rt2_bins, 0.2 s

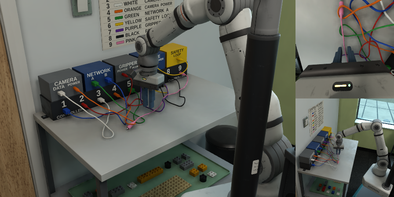R 510 180 51, 0 1 -100, 79 61 0, 16. Camera -541 491 574, 87 -26 -42, -29 -96 -2

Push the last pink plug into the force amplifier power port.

0 128 127 126 127 127 129 217
